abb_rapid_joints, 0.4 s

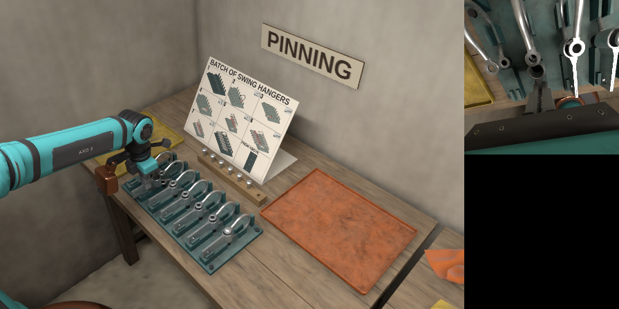R joints -26 -10 120 0 70 -163, 490 211 62, 0 0 -100, 17 -99 0, 4. Base. Camera 258 -609 900, 42 62 -66, 83 -56 0
MoveAbsJ [-26.3,-9.6,119.8,-0.1,69.5,-163.3], vmax, fine, tool0;
g_MoveTo 4.4;
Set_base [0.0,0.0,0.0];

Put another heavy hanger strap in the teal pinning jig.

MoveAbsJ [-25.6,-7.6,118.2,-0.2,69.1,-164.0], vmax, fine, tool0;
g_MoveTo 0.5;
